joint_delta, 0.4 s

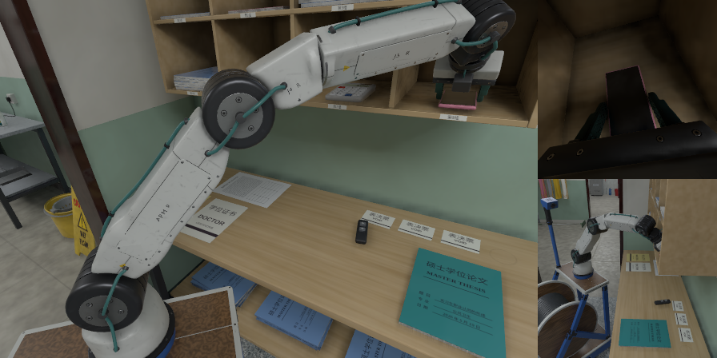R joints 91 36 46 33 67 -51, 337 -847 1286, 50 -50 -71, -70 -71 0, 71. Camera -250 -269 1468, 86 -17 -48, -22 -97 -6

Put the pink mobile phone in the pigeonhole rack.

R496507497499494501531
